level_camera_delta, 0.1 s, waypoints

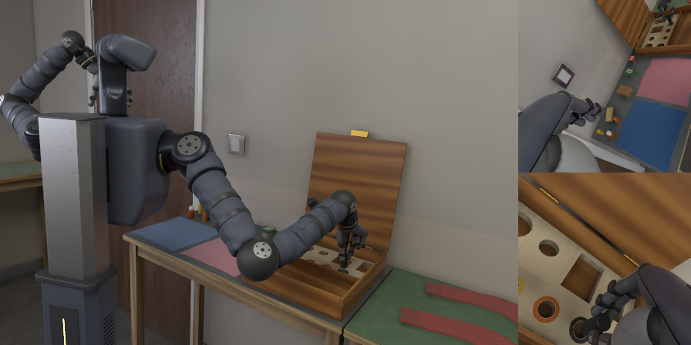R 290 486 1074, -1 100 0, 58 1 81, 12, tips 15 31 125, 25 58 126, 6 59 125, -10 43 56, -22 42 50. L -502 81 1306, 4 100 -2, -97 3 -26, 96, tips 15 12 123, 21 -106 124, 4 -106 125, -13 -107 122, -28 -104 102. Base. Camera 564, 1 22 98, 100 -6 0

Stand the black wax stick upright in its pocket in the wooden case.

R500512500500500499488t502512497i498493498m500495498r500499500l501499501 L500501500
